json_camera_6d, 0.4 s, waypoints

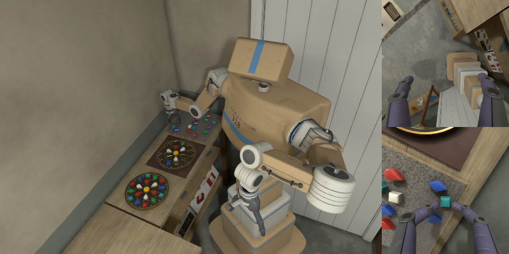R -119 -21 1868, 12 74 66, -99 4 14, 24, tips 0 -21 146, 0 20 147. L 200 313 961, 12 74 66, -52 -52 68, 126, tips 0 75 146, 0 -74 147. Base. Camera 2001, -12 -74 -66
{"right": {"position": [-0.119, -0.021, 1.868], "rotation": [-0.080, 0.669, -0.739, -0.989, 0.038, 0.141], "gripper": 0.024, "thumb": [0.000, -0.021, 0.146], "index": [0.000, 0.020, 0.147]}, "left": {"position": [0.200, 0.313, 0.961], "rotation": [-0.843, 0.427, -0.326, -0.524, -0.518, 0.676], "gripper": 0.126, "thumb": [0.000, 0.075, 0.146], "index": [0.000, -0.074, 0.147]}, "base": [0.000, 0.000, 0.000]}

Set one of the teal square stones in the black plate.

{"right": {"position": [-0.118, -0.011, 1.875], "rotation": [-0.083, 0.672, -0.736, -0.989, 0.037, 0.145], "gripper": 0.015, "thumb": [0.000, -0.017, 0.146], "index": [0.000, 0.015, 0.147]}, "left": {"position": [0.200, 0.314, 0.961], "rotation": [-0.843, 0.427, -0.326, -0.524, -0.520, 0.675], "gripper": 0.126, "thumb": [0.000, 0.075, 0.146], "index": [0.000, -0.074, 0.147]}, "base": [0.000, 0.000, 0.001]}
